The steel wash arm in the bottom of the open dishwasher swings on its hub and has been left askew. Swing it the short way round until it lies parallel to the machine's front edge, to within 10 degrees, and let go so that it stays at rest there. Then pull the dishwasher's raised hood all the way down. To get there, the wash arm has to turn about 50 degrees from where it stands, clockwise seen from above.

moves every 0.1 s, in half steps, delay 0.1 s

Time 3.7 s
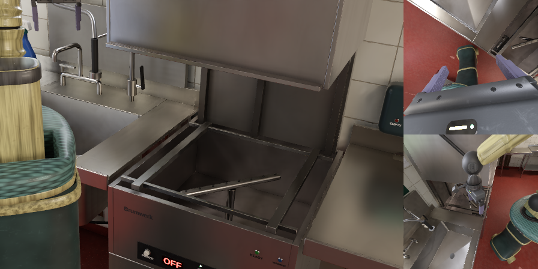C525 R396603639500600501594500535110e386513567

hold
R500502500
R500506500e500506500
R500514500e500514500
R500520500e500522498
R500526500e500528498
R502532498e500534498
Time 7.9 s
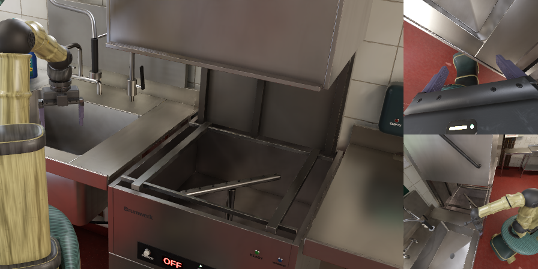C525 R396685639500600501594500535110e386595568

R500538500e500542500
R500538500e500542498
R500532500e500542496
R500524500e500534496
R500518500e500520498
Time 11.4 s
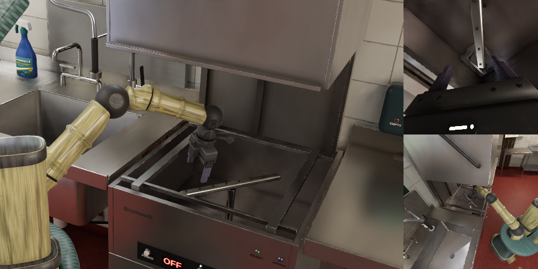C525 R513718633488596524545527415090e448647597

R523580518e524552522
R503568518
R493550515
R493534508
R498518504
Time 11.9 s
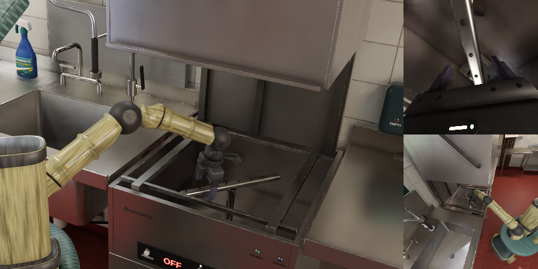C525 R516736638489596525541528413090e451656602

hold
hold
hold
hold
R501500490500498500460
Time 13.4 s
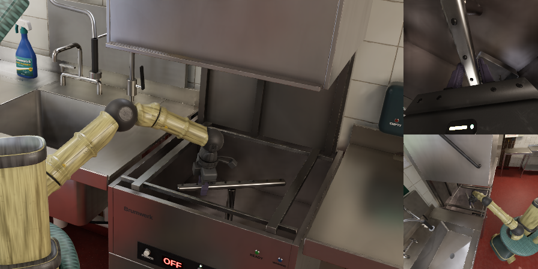C525 R515738643495596526514527405034e446655606

R499500536502538502500
R501500536502538500500
R503500536502536500500
R507500537502538502500
R509500535502536502500
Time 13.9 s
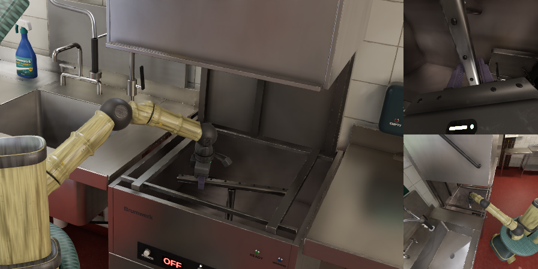C525 R515738653504596527479527406034e442659612

R508500527502530500500
R507500519502520500500
R503500510502512500500
hold
hold
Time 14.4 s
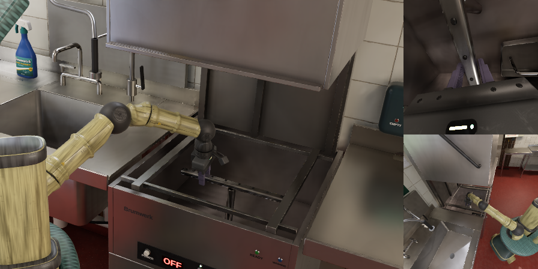C525 R517737659509596526460527412034e442662614

hold
R500500500502500500526
hold
R500500500
hold
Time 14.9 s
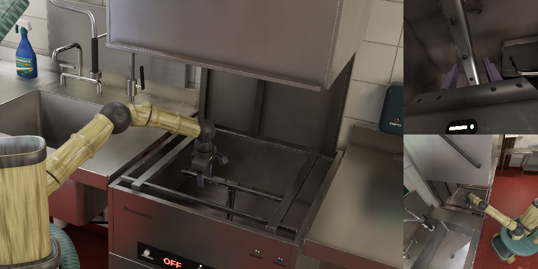C525 R517738659508596526460527412060e442662614

hold
hold
R498486496
R497462492
R495434484e485468493
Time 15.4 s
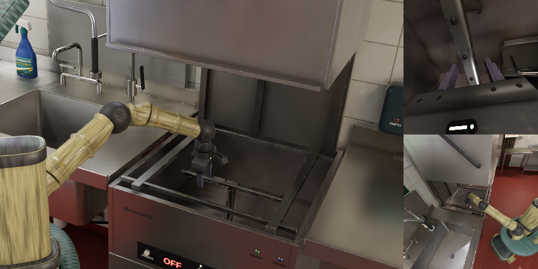C525 R517736658508596526460528412060e441659614

R494414471
R493404459
R496406444500500498500
R497416432504502496500
R500422428511504493500
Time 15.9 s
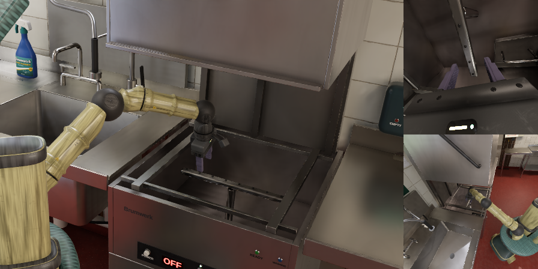C525 R516712647510596527460529413060e435643606

R502424422515506489500
R502428420519506487500
R502432418521508486500
R505434416523508484500
R507432416523508482500
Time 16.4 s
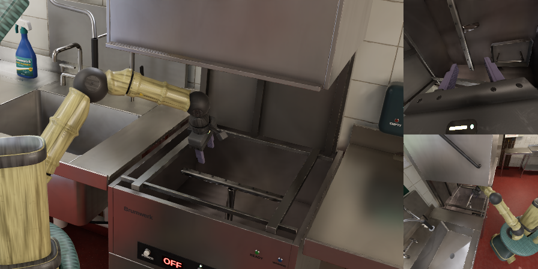C525 R516693626523588542460548422060e425623587

R509432416526510480500e466450425
R509434416528510480500
R509434416528510480500
R511432417528510480500
R513430415530510480500
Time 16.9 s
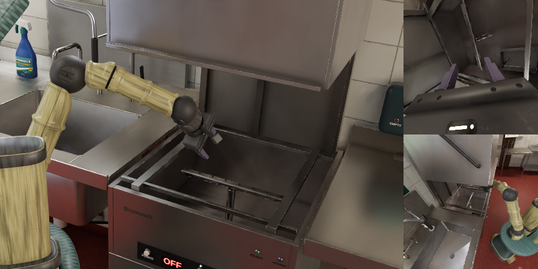C525 R518675603543569559465572440060e416612567

R513430415530510480500
R513430415528510478500
R515428417528510478500
R517426417530510480500
R519424415528510480500
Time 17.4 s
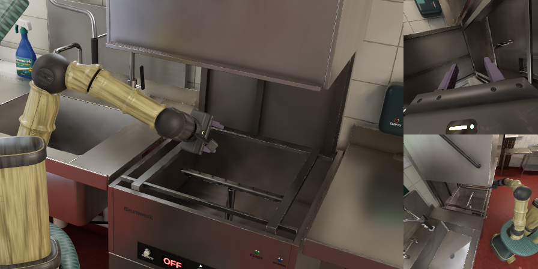C525 R521655579560541569477591465060e412608554

R519422417528510480500
R518420421525508482500
R522420423523508484500
R526418428521508486500
R529412434519506485500
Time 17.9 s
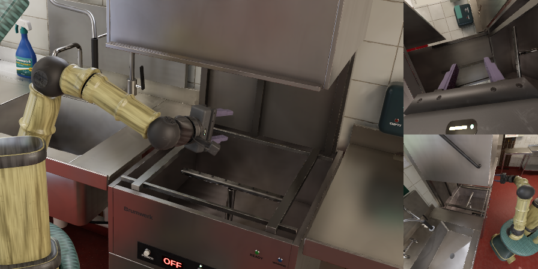C525 R526634557570514570492599489060e416609549

R534410445515506489500
R541406457513504493500
R550410478508502495500
R562416503
R562434525
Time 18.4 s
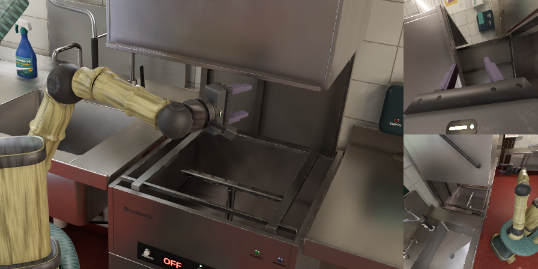C525 R536609546573500568500600500060e429614548

R555458536
R545478538
R534494533
R520498522
hold
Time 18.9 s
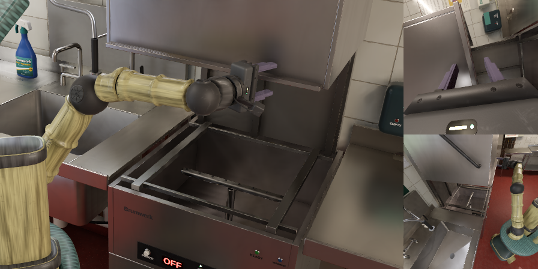C525 R549601554573500568500600500060e438619549

hold
hold
hold
R502502500500500500460
R502504500500500500460
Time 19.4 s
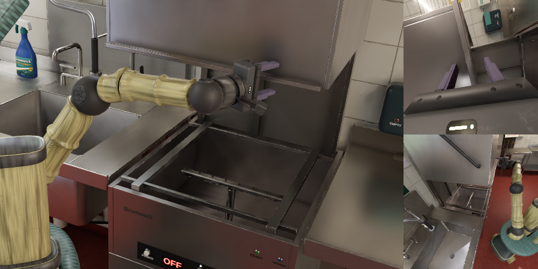C525 R549601555573500568500600500060e438619549

R502504500500500500460
R500506500500500500470
R500526500
R500550500
R500580500e495500518
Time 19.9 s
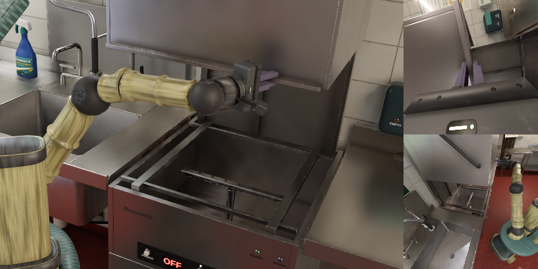C525 R550603555573499568501600500012e437618550

R500600500
R500616500
R500624500
R500630500
R500632500
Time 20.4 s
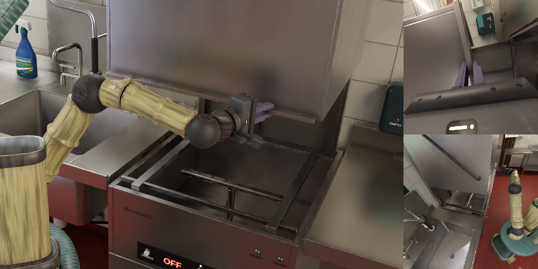C525 R550628555574500568501600499012e438619553

R500632500
R498630500e543532513
R498630500
R498632500
R498630500
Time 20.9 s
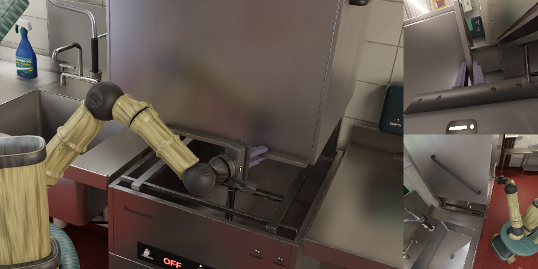C525 R550659555574500567501600499012e449627555

R498630500
R498632500
R498632500
R498622500e558568503
R498608500
